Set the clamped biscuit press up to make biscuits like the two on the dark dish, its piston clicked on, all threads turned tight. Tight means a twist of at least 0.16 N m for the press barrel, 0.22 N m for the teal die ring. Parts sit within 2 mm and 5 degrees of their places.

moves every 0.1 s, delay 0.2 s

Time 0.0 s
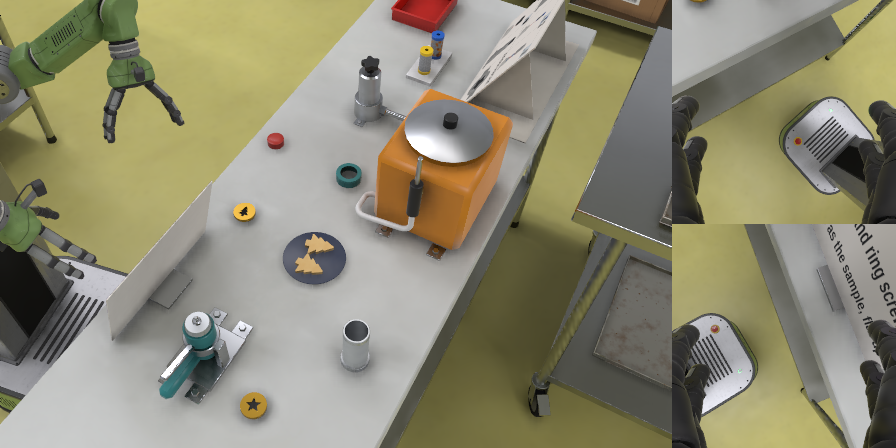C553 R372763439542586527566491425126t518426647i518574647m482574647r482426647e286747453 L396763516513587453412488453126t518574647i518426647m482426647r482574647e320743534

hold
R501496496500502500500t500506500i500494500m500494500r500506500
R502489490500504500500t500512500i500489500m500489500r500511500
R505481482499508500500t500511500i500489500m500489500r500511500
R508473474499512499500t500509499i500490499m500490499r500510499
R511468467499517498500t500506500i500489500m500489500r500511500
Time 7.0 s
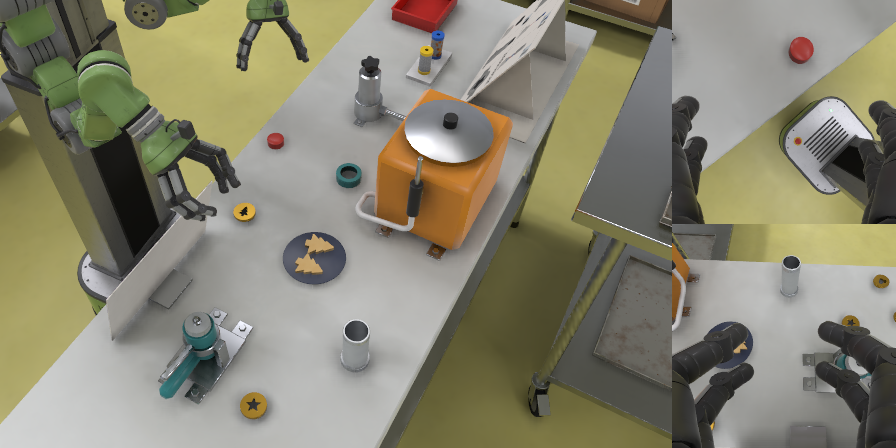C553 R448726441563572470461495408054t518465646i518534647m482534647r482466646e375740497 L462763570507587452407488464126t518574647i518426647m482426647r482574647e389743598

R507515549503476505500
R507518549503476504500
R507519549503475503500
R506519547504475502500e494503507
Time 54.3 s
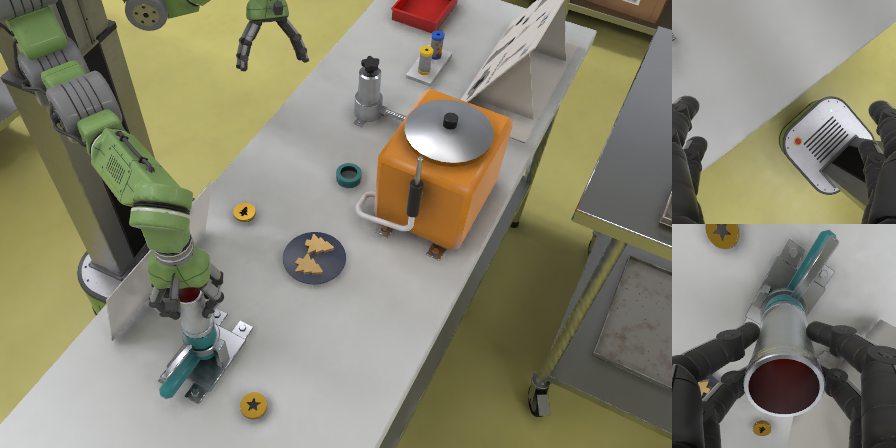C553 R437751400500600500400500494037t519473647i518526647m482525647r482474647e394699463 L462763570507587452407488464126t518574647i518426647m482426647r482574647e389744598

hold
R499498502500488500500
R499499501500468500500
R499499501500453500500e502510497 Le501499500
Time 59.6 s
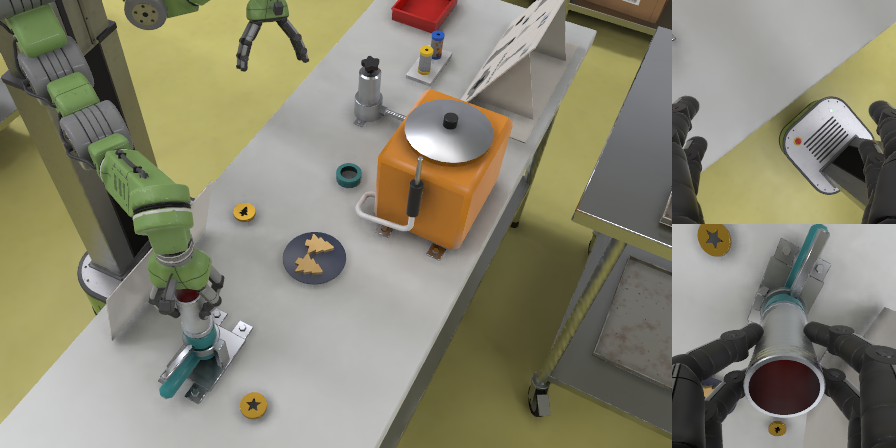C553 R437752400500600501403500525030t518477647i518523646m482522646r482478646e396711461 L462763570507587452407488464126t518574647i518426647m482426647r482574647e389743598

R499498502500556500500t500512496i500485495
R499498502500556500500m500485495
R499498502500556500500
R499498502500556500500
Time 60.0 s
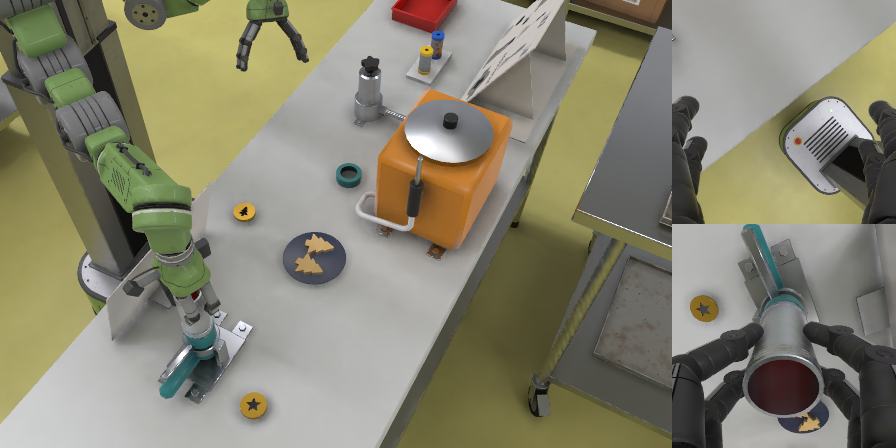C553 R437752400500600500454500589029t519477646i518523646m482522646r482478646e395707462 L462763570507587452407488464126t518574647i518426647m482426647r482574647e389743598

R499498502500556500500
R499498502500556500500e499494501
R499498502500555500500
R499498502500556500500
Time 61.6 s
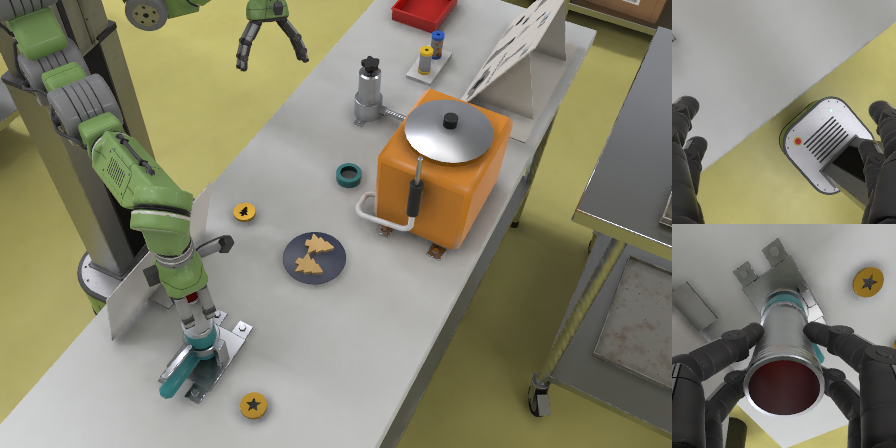C553 R437752400499600500529500404029t519478646i518523646m482522646r482478646e394700463 L462763570507587452407488464126t518574647i518426647m482426647r482574647e389744598

R500498502500556500500e500499500
R499498502500556500500e501499500
R499498502499555500500e500500500
R499498502499543500500e501502500
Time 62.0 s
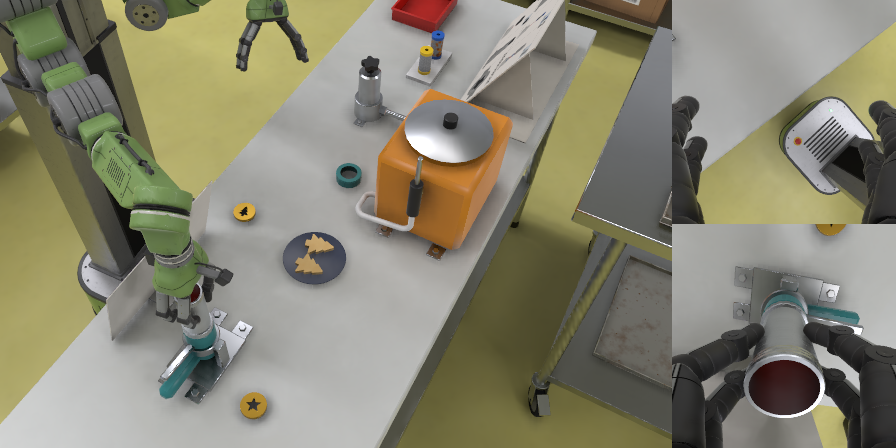C553 R437752400500600501449500414029t519478646i518523646m482522646r482478646e394700463 L462763570507587452407488464126t518574647i518426647m482426647r482574647e389744598

R499498502500521500500
R499498501500506500500
hold
hold
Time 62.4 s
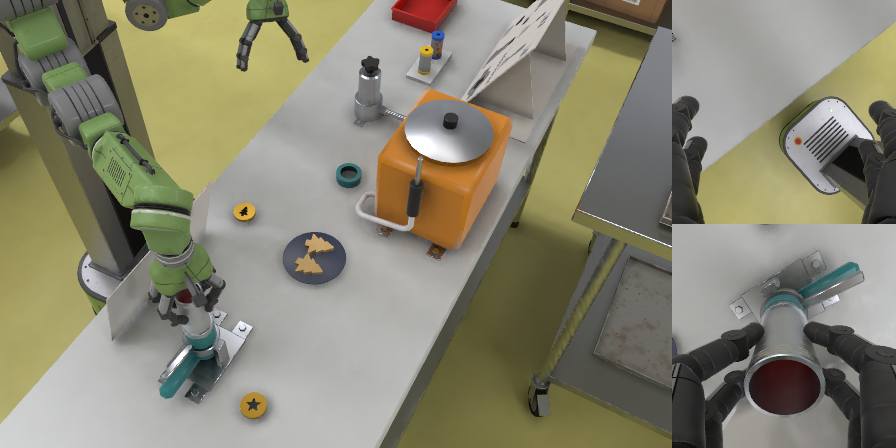C553 R437752400500600500415500448029t519478646i518523646m482522646r482478646e394701463 L462763570507587452407488464126t518574647i518426647m482426647r482574647e389744598

Rt500506498i501492498m501492498r501508498
Rt500499500i500499500m500499500r500500501
Ri500501500m500501500r500499500
Rt500499500i500501500m500502500r500499500
Rt500499500i500502500m500502500r500499499
Rt500498500i500503500m500503500r500498500
Rt500493500i500507500m500506500r500493500
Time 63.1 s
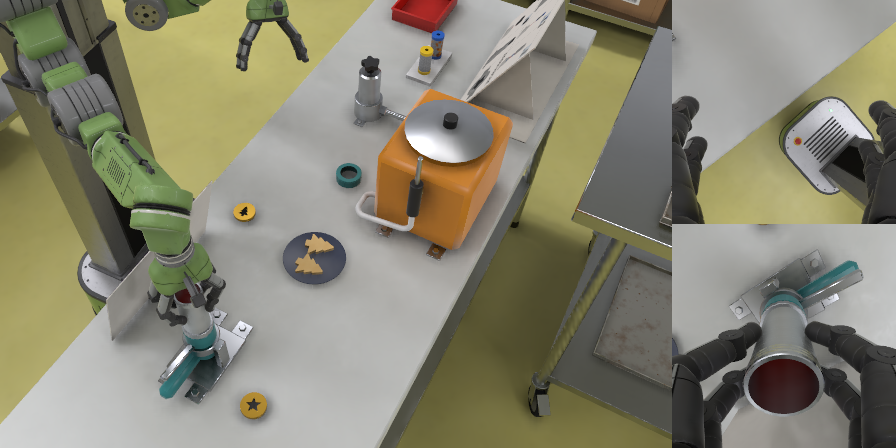C553 R437752400500600500414500448034t519475647i518525647m482525647r482475646e394700463 L462763570507587452407488464126t518574647i518426647m482426647r482574647e389744598

Ri500505500
Rt499496500
Rr500498500
R500499502500489500500m500501500
R500499502500469500500
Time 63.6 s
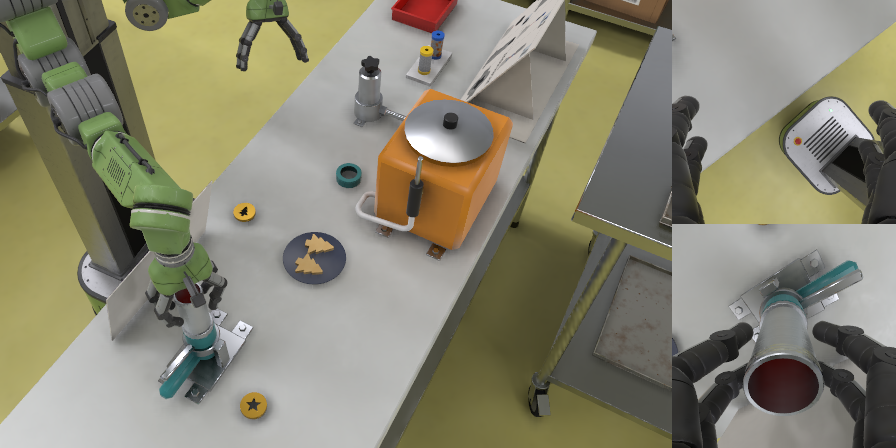C553 R437752400500600500414500448046t519469647i518531647m482530647r482469647e394700463 L462763570507587452407488464126t518574647i518426647m482426647r482574647e389744598

R499499501500455500500e501511498 Le501499500
R499499501500450500500
R499499501500450500500
R500499501500450500500
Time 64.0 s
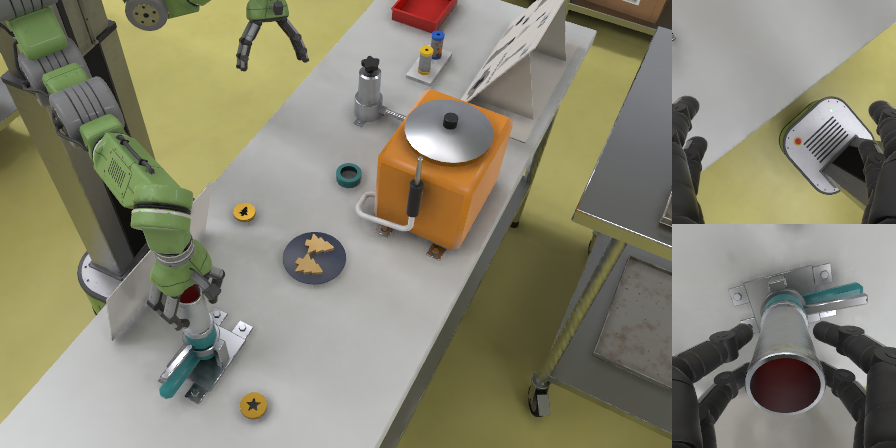C553 R437752400500600500448500415046t518469647i518531647m482531647r482469647e394704462 L462763570507587452407487464126t518574647i518426647m482426647r482574647e389744598

R499500501500461500500
R499499502500480500500
R499499502
hold
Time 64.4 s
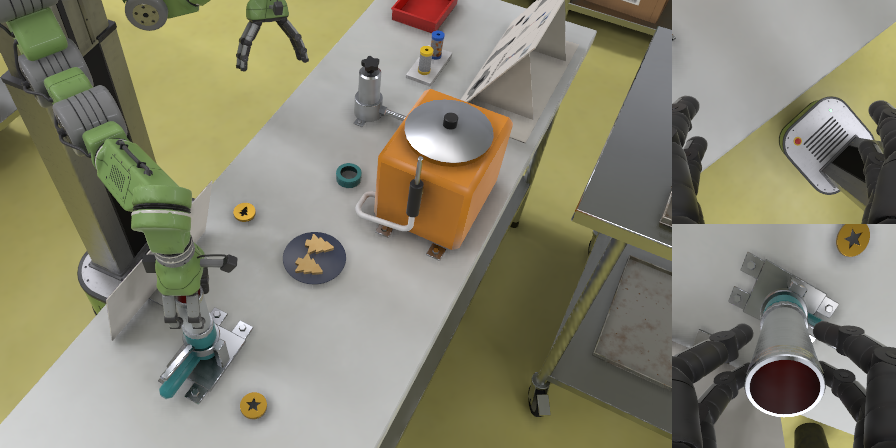C553 R437752400500600500508500400046t518469647i518531647m482531647r482469647e395706462 L462763570507587452407488464126t518574647i518426647m482426647r482574647e389744598

hold
Rt500506500i500495500m500494500r500506500
Rt500511500m500490500r500510500
Rt500505500i500495500m500495500r500505500
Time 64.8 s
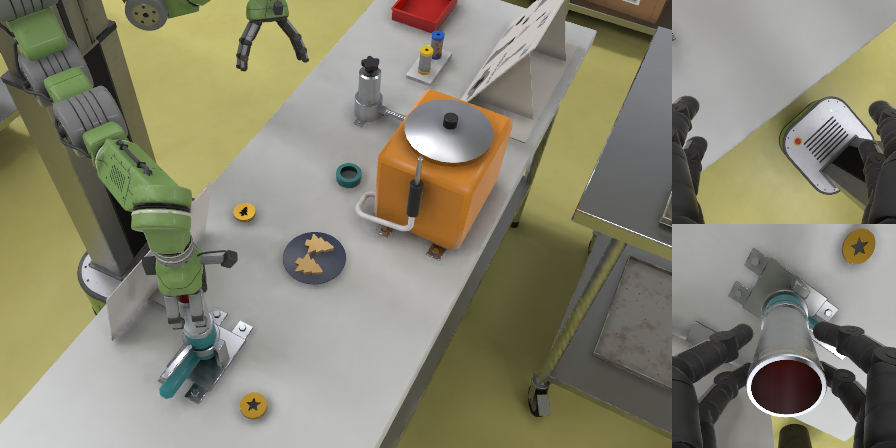C553 R437752400500600500510500400044t518470647i518530647m482530647r482470647e395706462 L462763570507587452407488464126t518574647i518426647m482426647r482574647e389744598

Rt500505500i500495500m500495500r500505500
Rt500501500i500495500m500500499r500503500
Rt500503499i500496499m500495499r500504499
Rt500507498i500491497m500489497r500510497
Rt500512496i500484495m500482495r500515495
R499499501500508500500t500512496i500483494m500482494r500516494
R499499501500521500500i500484495r500515495e500498499
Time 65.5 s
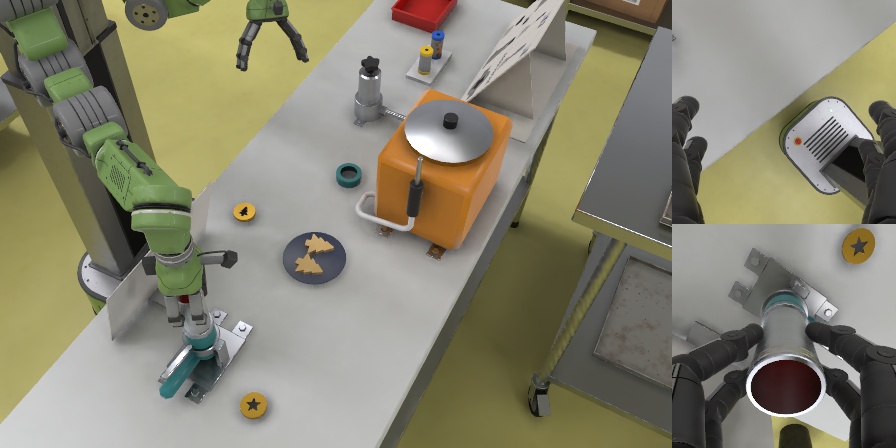C553 R437752400500600500510500400030t518478647i518524647m482524647r482478646e395706462 L462763570507587452407488464126t518574647i518426647m482426647r482574647e389744598

R499499501500530500500
R499498501500533500500i500485495
R499499501500530500500
R499499501499524500500
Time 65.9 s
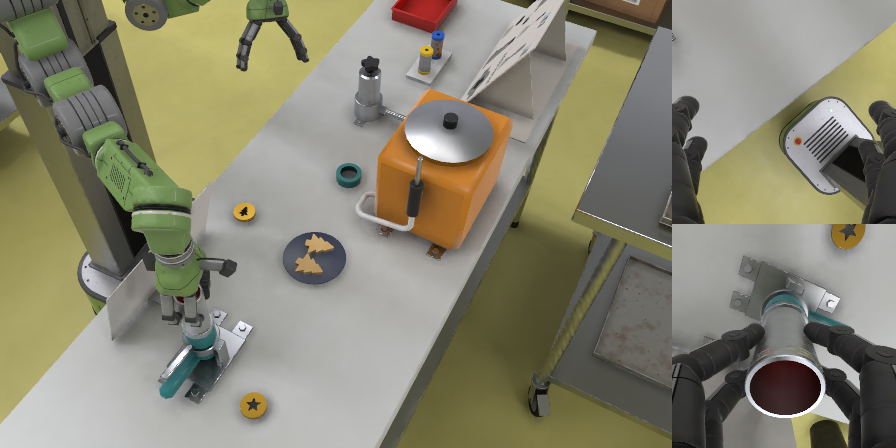C553 R437752400500600500478500403029t518478646i518523646m482523646r482479646e395704462 L462763570507587452407488464126t518574647i518426647m482426647r482574647e389744598

R499498502499519500500
R499499501500517500500
R499499501500515500500e501500499 Le501499500
R499498501500510500500
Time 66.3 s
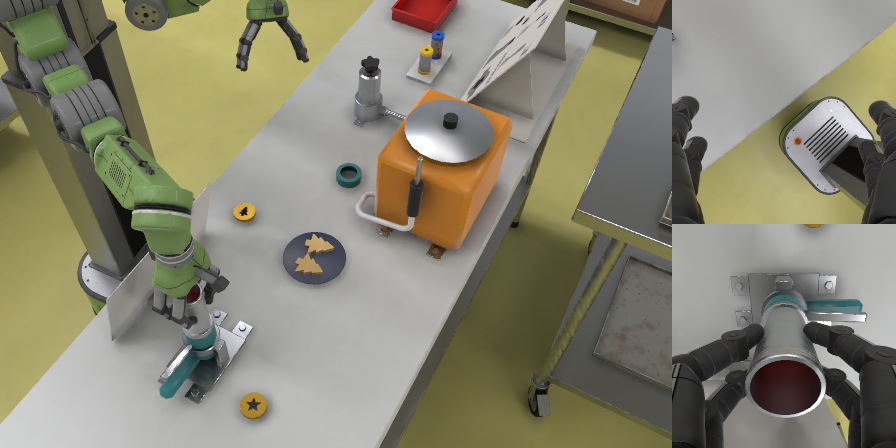C553 R437752400500600500447500415029t518478646i518523646m482523646r482479646e394702462 L462763570507587452407488464126t518574647i518426647m482426647r482574647e389744598

R499498501500507500500
R499498502500507500500
R499499501500500500500
hold
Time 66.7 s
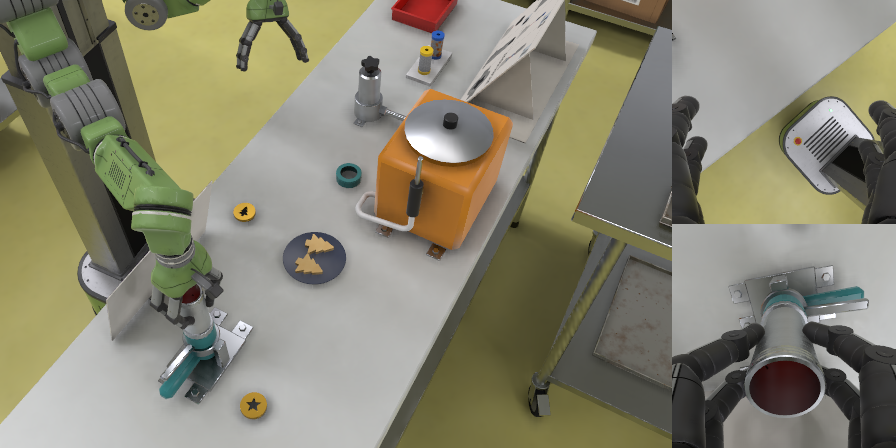C553 R437752400500600501436500423028t518478646i518522646m482523646r482479646e394703462 L462763570507587452407488464126t518574647i518426647m482426647r482574647e389743598

hold
hold
hold
R499499501500502500500
R499499501500508500500
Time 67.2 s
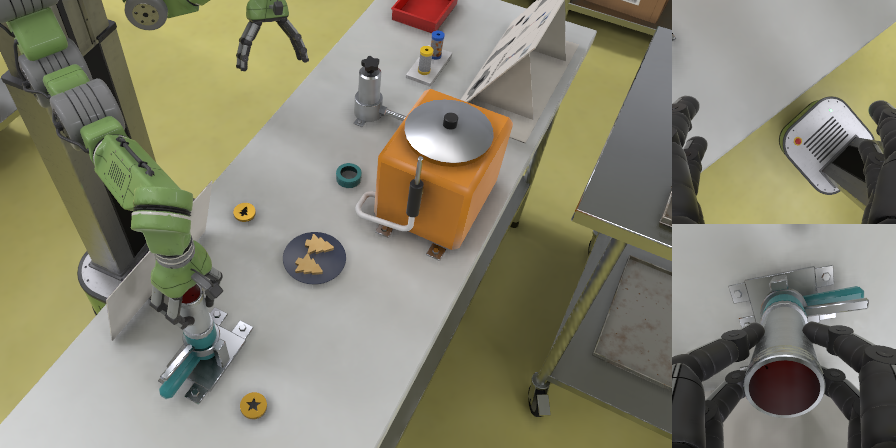C553 R437752400500600501437500422028t519478646i518522646m482522646r482479646e395703462 L462763570507587452407488464126t518574647i518426647m482426647r482574647e389743598

R499499501500514500500
R499499501500518500500
R499499501499518500500
R500499501499514500500m500487496
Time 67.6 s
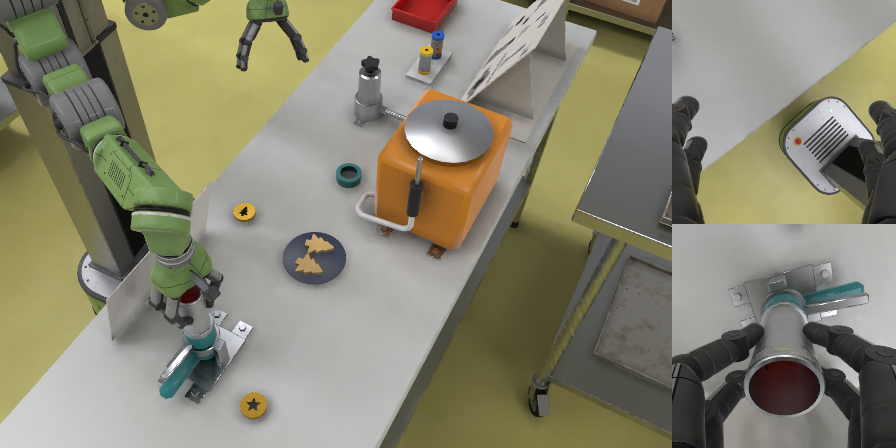C553 R437752400500600501429500430029t518478646i518522646m482522646r482479646e394701462 L462763570507587452407488464126t518574647i518426647m482426647r482574647e389743598

R500499500500510500500r500512496
R501499499500509500500m501490497r501510497
R500499499500508500500
R500499499500508500500t500514495r501510496
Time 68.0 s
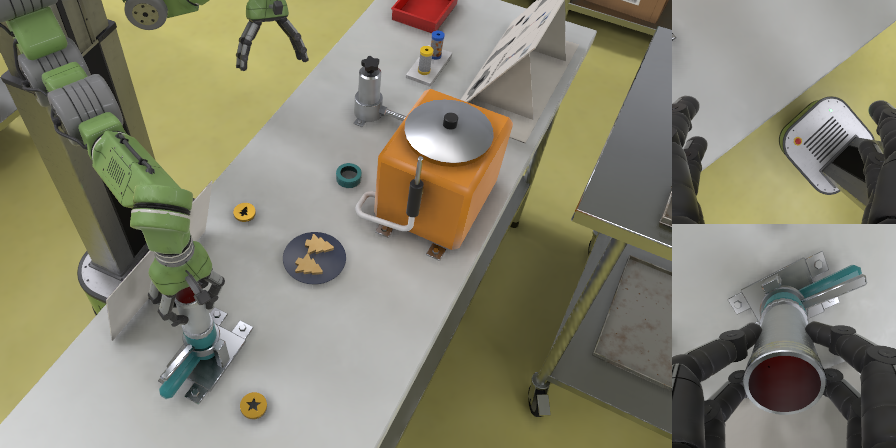C553 R437752400499600501418500442032t518476647i518524646m482520645r482482646e394701463 L462763571507587452407488464126t518574647i518426647m482426647r482574647e389744598

R500499499500509500500
R499499500500512500500
R499499500499516499500m501487496
R499499500499519499500e500503500
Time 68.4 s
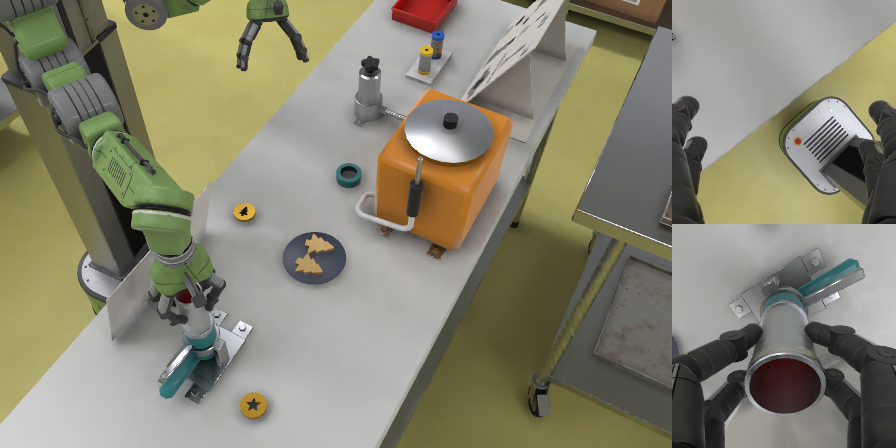C553 R437752400499600501413500451030t518477646i518523646m482522646r482480646e394700462 L462763570507587452407488464126t518574647i518426647m482426647r482574647e389743598

R498499501500519500500m501485495r501514495e501505498
R499499501500519500500
R499499499500518500500i501485495m501488496r501512496
R499499499500513500500
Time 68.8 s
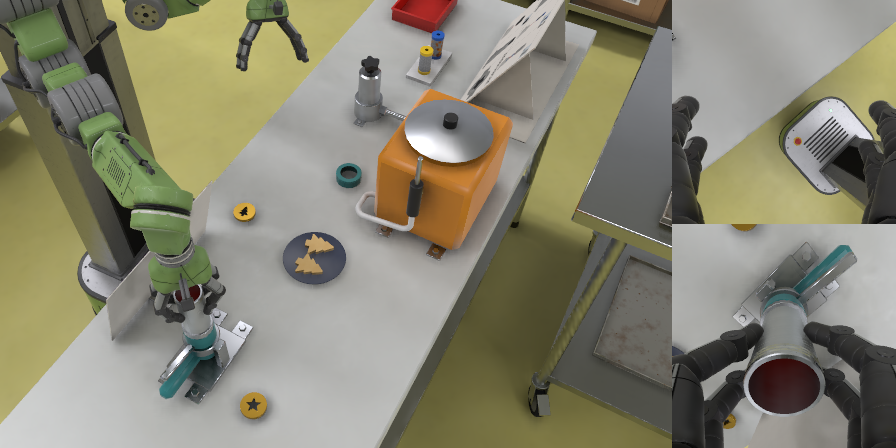C553 R437752400500600501404500473031t519477646i518523646m482521646r482481646e394701463 L462763571507587452407488464126t518574647i518426647m482426647r482574647e389744598

hold
R498499500500503500500
R498499500500503500500
hold
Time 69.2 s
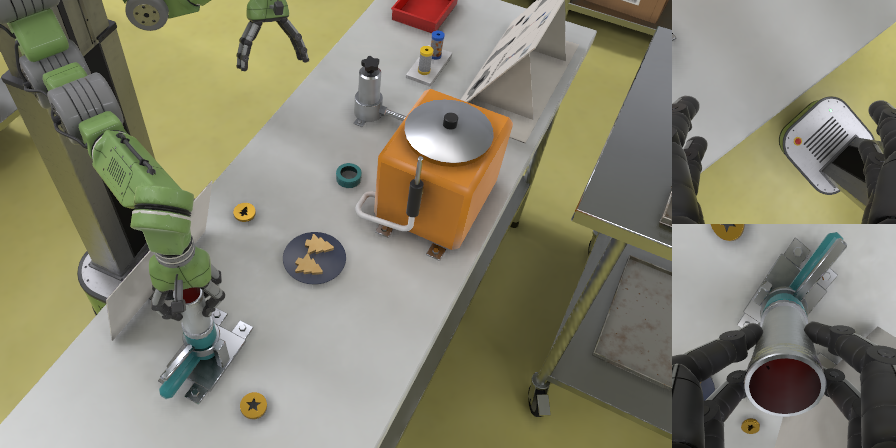C553 R437752400500600501401500485031t518477646i518523646m482521646r482481646e394700463 L462763570507587452407488464126t518574647i518426647m482426647r482574647e389744598

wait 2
Rt500507498i500492498m500494498r500506498
Rt499500500i500500501m500499500r500501500
Rt500499500i500501500m500501500r500499500
Rt500499500i500502500m500501500r500499500
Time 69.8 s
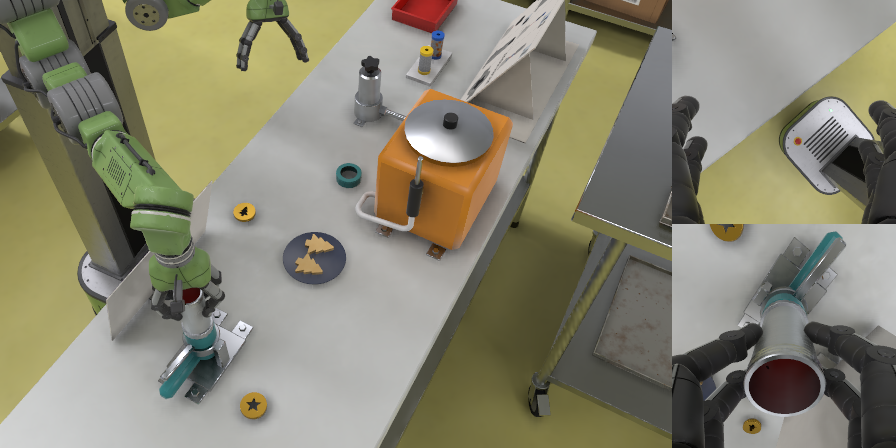C553 R437752400500600501401500487032t518476646i518524646m482522646r482479646e394700463 L462763570507587452407488464126t518574647i518426647m482426647r482574647e389744598

Rt500499500i500502500m500502500r500499500
R499500500500501500500t500498500i500502500m500503500r500498500
Rt500495500i500506500m500507500r500492500
R499499500t500495500i500505500r500491500
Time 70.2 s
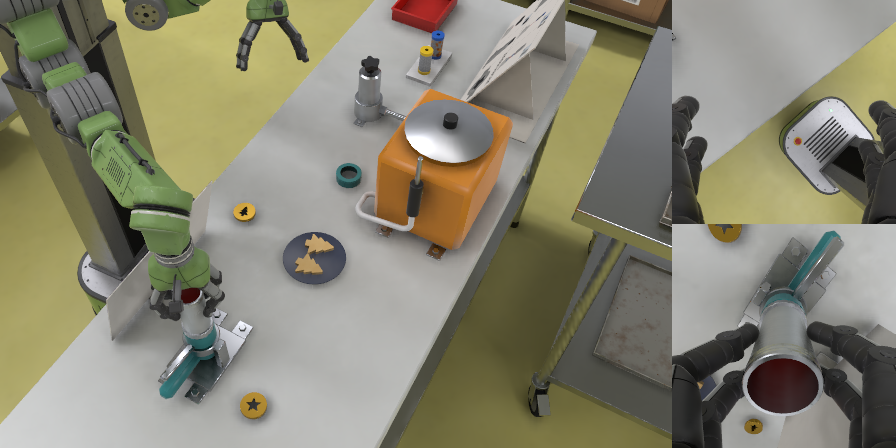C553 R437752400500600501401500488037t518473647i518526647m482524646r482477646e394700463 L462763570507587452407488464126t518574647i518426647m482426647r482574647e389744598

Rt500497500i500503500r500492500
Rr500497500
R499499502499489500500
R499499502499469500500r500501500
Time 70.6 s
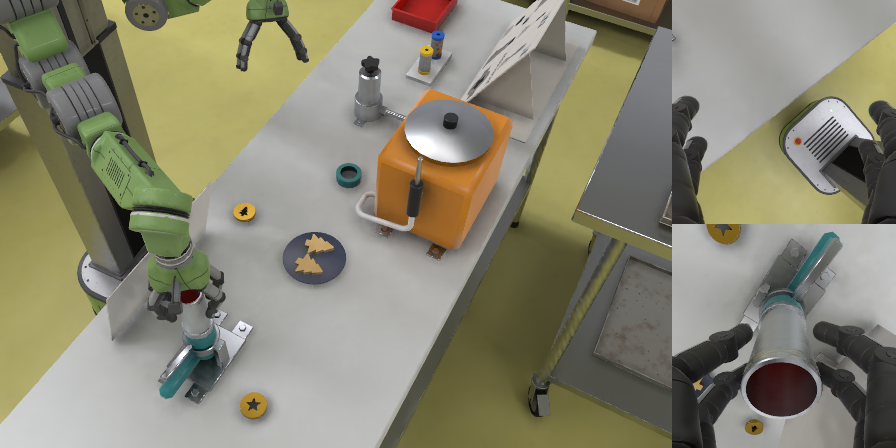C553 R437752399500600501401500489046t518469647i518531647m482530646r482468646e394700462 L462763570507587452407488464126t518574647i518426647m482426647r482574647e389744598

R500499502500455500500
R500499502501450500500
R499499502500449500500m500501501
R499499502500449500500
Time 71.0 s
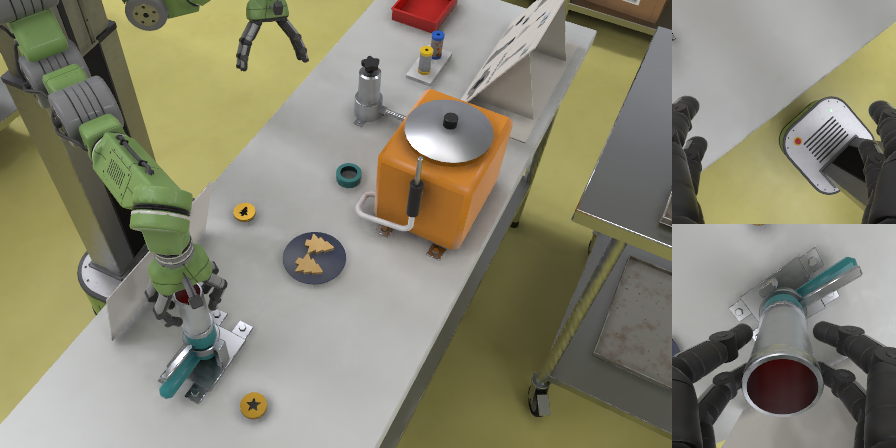C553 R437752400500600501423500436046t518469647i518531647m482530646r482469646e394702462 L462763570507587452407488464126t518574647i518426647m482426647r482574647e389744598

R499499501500500500500
hold
hold
hold
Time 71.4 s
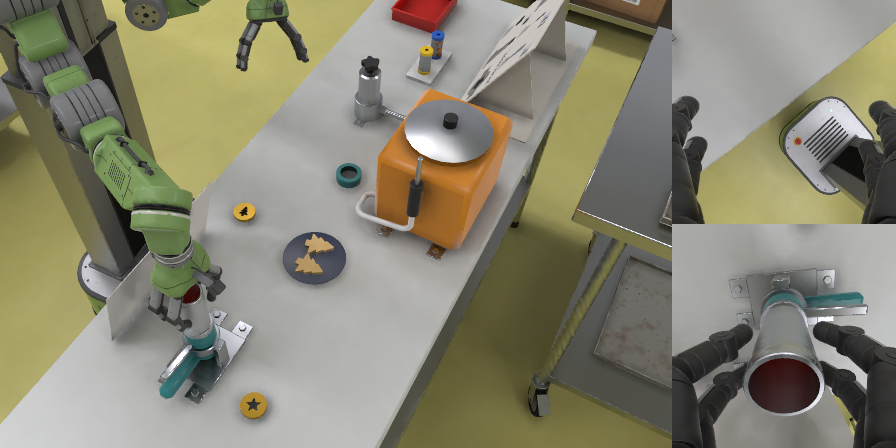C553 R437752400500600501437500423046t518469647i518531647m482531647r482469646e394702462 L462763570507587452407488464126t518574647i518426647m482426647r482574647e389744598

hold
R500498502i500501500 L500500500500501499500t500499500i500501500m500501500r500499500
R499490502t500494500i500507500m500506500r500494500 L504501494500507495500t500494500i500506500m500506500r500494500
R499480501t500490500i500510500m500510500r500490500 L510502487500516490500t500488500i500512500m500512500r500488500
R500468501499500498500i500509500e500486499 L514503478501527483500t500489500i500512500m500512500r500488500e509506502
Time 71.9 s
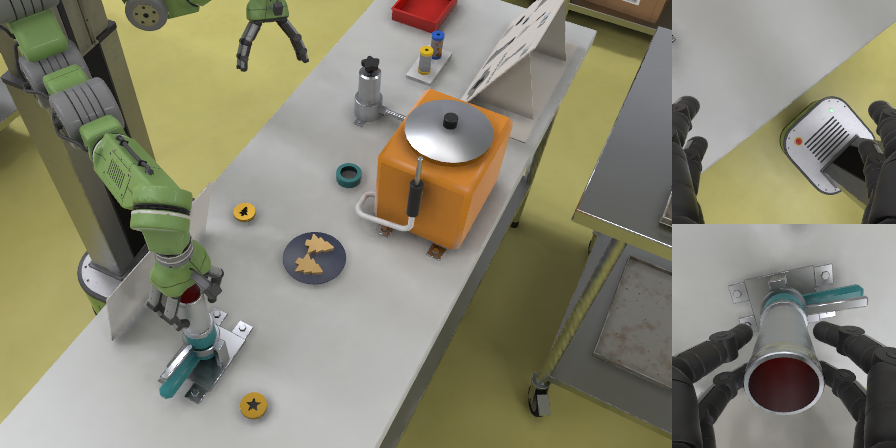C553 R437751400499600501436500423049t518467647i518532647m482532647r482468646e394701463 L463763569508587452406490468126t518572647i518428647m482428647r482572647e390745598

R502460503498499496500e498484502 L517504472502535477500t500491500i500511500m500511500r500489500e514507504
R512459509494498490500 L518504468502540472500t500494500i500511500m500511500r500489500
R525464515491496484500 L517505467502543470500t500495500i500511500m500511500r500489500
R536473520489495480500 L515504468503544469500t500495500i500511500m500511500r500489500
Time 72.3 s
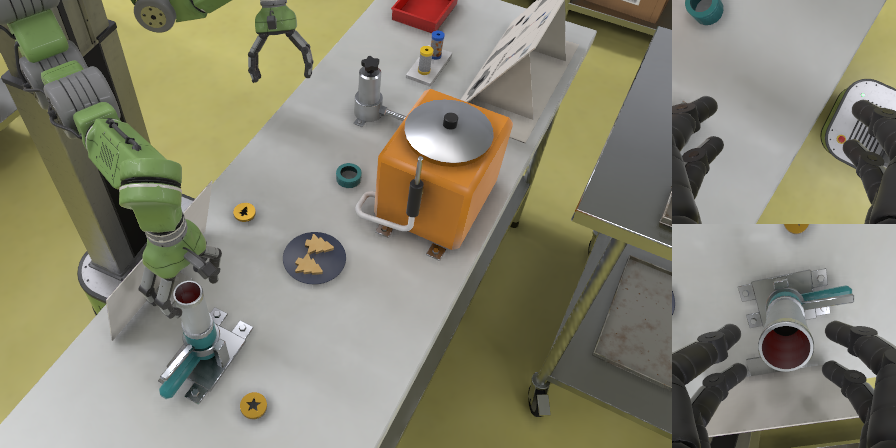C553 R439736401507600496438501422066t518459647i518541647m482541647r482459646e393696465 L470765557511586450404521516099t518559647i518443647m482443647r482557647e396748600

R541482523487495479500 L513505470504544468500t500493500i500511500m500511500r500489500
R542488524486495478500 L510505471504543467500t500492500i500511500m500511500r500489500
R542492524486495478500 L507504472505543468500t500491500i500505500m500505500r500495500
R541496522486495479500 L504504476506540469500t500491500i500505500m500505500r500495500
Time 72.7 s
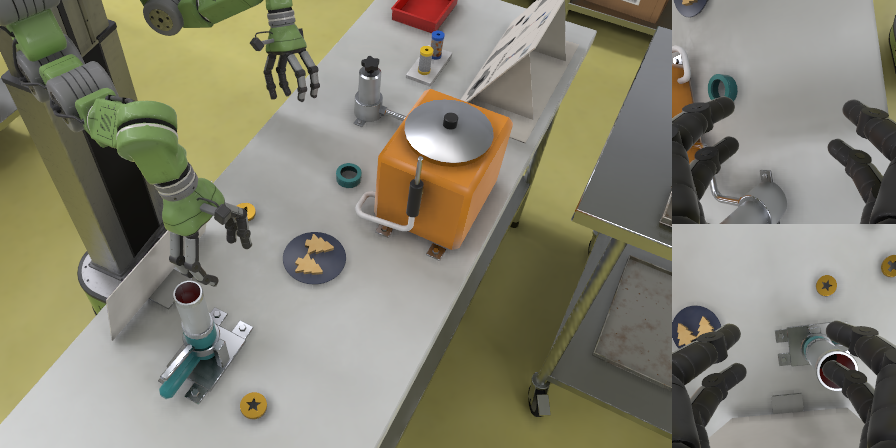C553 R457727409537591479444504417066t518459647i518541647m482541647r482459646e390705475 L476768544516583447450553568078t518550647i518457647m482457647r482543647e401750600

R539500521486495480500 L502504478506537471500t500491500
R534504518488496483500 L499503481506533473500t500500499i500507499m500507499r500493499
R527508515491498487500 L497502484506529476500t500488498i500523495m500523495r500477495
R522511512493498490500 L497500490504521483500t500497500i500503500m500503500r500497500
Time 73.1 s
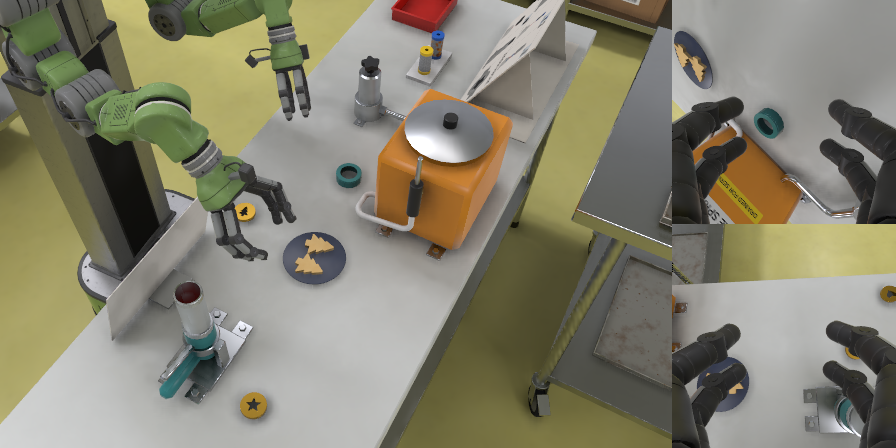C553 R474726418562572467451502413066t518459647i518541647m482541647r482459646e387719485 L478769533521580444518553583063t518541647i518462647m482462647r482538647e403754600

R516510509494499492500 L498499496502510492500i500493501m500493501r500507501
hold
R501501502 Lt500502500
hold
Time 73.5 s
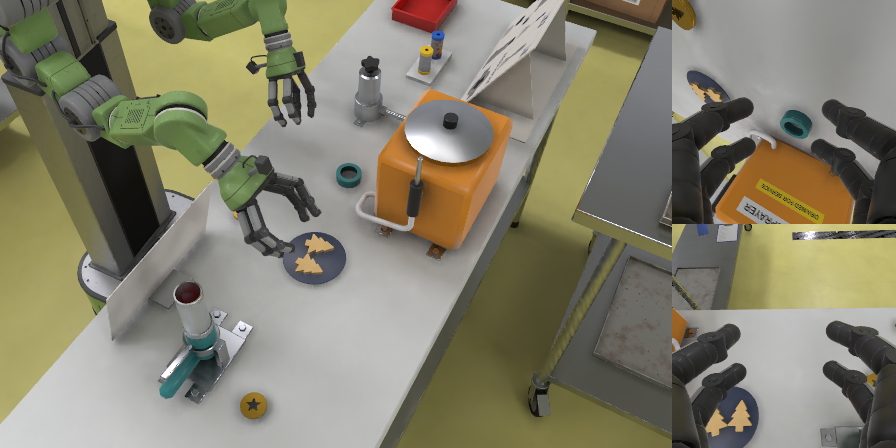C553 R482729421569562462452500412066t518459647i518541647m482541647r482459646e386725489 L477769530523579444542544579058t518537647i518464647m482464647r482536647e403755600

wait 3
L499499501
hold
L499499501
L499499501
hold
R499499501 L499499500500501499500
L497499496502506496500
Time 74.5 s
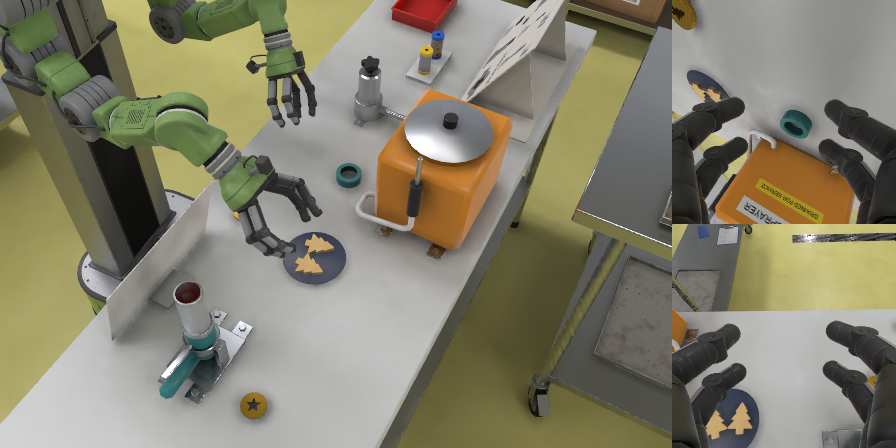C553 R482729421569562462452501412066t518459647i518541647m482541647r482459646e386725489 L477769531523579444541544579061t518539647i518461647m482461647r482539647e403755600

L494499492504511492500
L491499487505519486500
L488499483507526482500
L487499482508530479500
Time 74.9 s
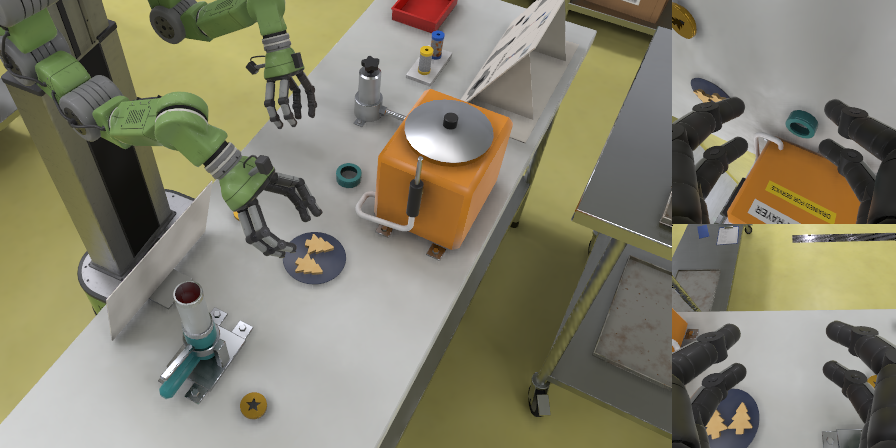C553 R482729421569562462452500412066t518459647i518541647m482541647r482459646e386725489 L476769528523580444554537575061t518539647i518461647m482461647r482539647e403755600

L487500482509532477500
L487501483509533477500
L488501483509533477500
L489501484508532476500
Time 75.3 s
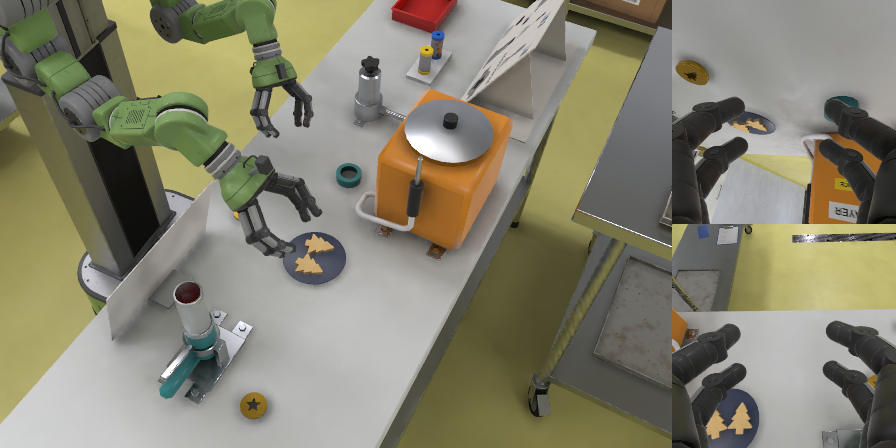C553 R482729421569562462452500412066t518459647i518541647m482541647r482459646e386725489 L471769520523580444589505545061t518539647i518461647m482461647r482539647e404755600

L489501485508531475500
L489502486508531474500
L489503486508531474500
L489503486508530474500
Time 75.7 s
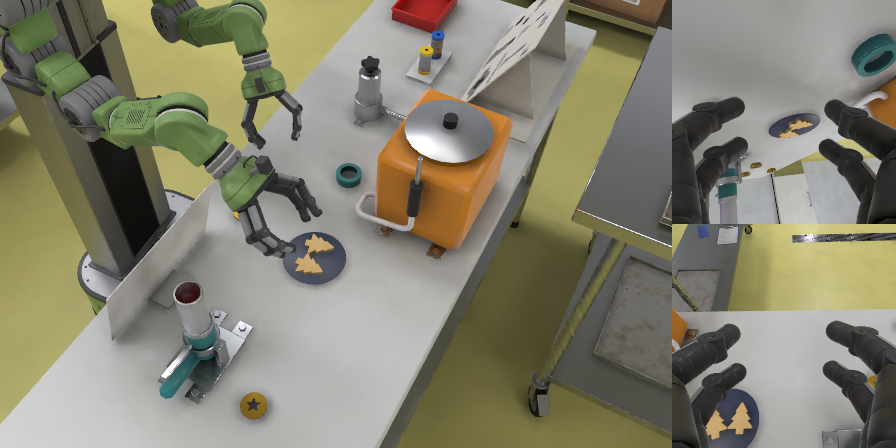C553 R482729421569562462452501412066t518459647i518541647m482541647r482459646e386725489 L466770513525579443595468498061t518539647i518461647m482461647r482539647e404755600

L489503486508530473500
L489504486508530473500
L489504486509529473500
L490504486509528472500
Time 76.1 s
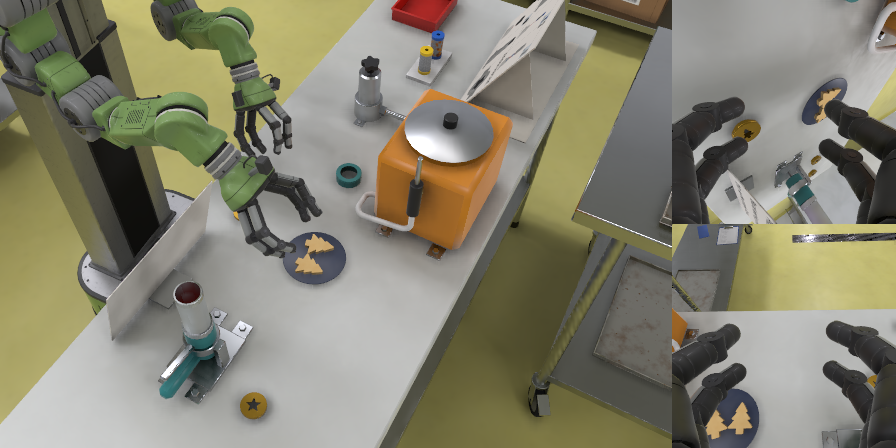C553 R482729421569562462452501412066t518459647i518541647m482541647r482459646e386725489 L462771506530575441564439454061t518539647i518461647m482461647r482539647e403755602

L490504487510528472500
L489504486510527471500
L489505486511527471500
L489506486511526471500
